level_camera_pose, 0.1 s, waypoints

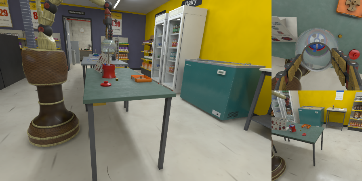R -278 -89 1462, 0 100 1, 54 1 -84, 78. Base. Camera 1050, 1 29 96, 100 -4 0
R430478615500600501554501416078 B500500500

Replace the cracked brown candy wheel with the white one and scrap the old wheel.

R430491615500600501554501416067
